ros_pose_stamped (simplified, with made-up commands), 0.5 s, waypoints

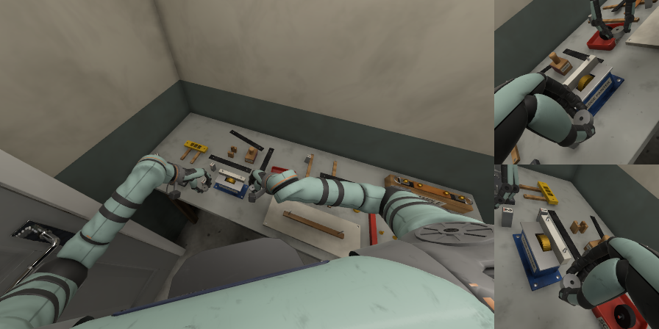R 344 -93 107, 0 26 -97, 100 0 1, 17, tips 12 24 105, 18 53 106, 4 54 105. L 382 79 101, -20 -16 -97, -63 78 0, 17, tips 13 -23 104, 18 -53 105, 3 -53 105. Base. Head -12 53. Camera 74 -15 644, 57 -12 -81, -20 -98 0
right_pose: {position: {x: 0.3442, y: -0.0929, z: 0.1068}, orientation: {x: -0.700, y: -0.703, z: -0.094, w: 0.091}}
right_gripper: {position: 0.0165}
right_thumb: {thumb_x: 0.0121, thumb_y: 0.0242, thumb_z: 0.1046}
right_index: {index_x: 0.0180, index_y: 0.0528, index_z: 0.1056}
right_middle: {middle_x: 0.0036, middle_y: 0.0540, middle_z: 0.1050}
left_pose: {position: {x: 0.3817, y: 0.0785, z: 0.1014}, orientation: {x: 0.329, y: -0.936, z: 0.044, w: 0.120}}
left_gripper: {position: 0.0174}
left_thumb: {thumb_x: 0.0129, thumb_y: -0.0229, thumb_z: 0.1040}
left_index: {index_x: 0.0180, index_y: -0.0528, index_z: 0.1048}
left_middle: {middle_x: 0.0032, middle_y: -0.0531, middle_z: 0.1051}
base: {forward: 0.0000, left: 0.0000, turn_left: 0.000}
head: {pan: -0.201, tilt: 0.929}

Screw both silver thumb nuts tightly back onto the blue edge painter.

right_pose: {position: {x: 0.4098, y: -0.0628, z: 0.1085}, orientation: {x: -0.699, y: -0.702, z: -0.095, w: 0.092}}
right_gripper: {position: 0.0020}
right_thumb: {thumb_x: 0.0143, thumb_y: 0.0446, thumb_z: 0.0978}
right_index: {index_x: 0.0168, index_y: 0.0400, index_z: 0.1013}
right_middle: {middle_x: 0.0038, middle_y: 0.0489, middle_z: 0.1031}
left_pose: {position: {x: 0.4491, y: 0.0140, z: 0.1150}, orientation: {x: 0.329, y: -0.936, z: 0.043, w: 0.121}}
left_gripper: {position: 0.0024}
left_thumb: {thumb_x: 0.0138, thumb_y: -0.0410, thumb_z: 0.0989}
left_index: {index_x: 0.0173, index_y: -0.0420, index_z: 0.1017}
left_middle: {middle_x: 0.0041, middle_y: -0.0453, middle_z: 0.1026}
base: {forward: 0.0001, left: -0.0005, turn_left: 0.000}
head: {pan: -0.198, tilt: 0.927}
